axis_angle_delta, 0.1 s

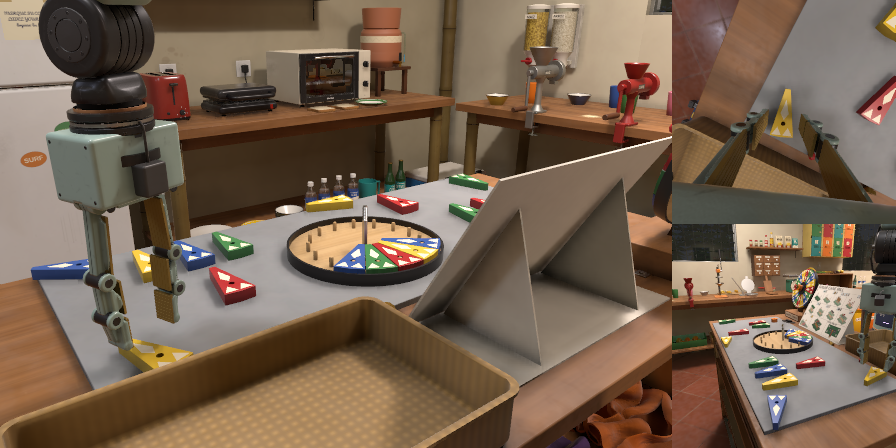R 654 429 85, 0 -1 -100, 38 -93 1, 62. Base. Camera 6 592 431, 76 -55 -34, -59 -81 -1

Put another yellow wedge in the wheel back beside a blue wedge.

position: 0.1 0.0 -0.2; rotation: 0.94 -0.33 -0.10 0.7
base: 0.0 0.0 0.0
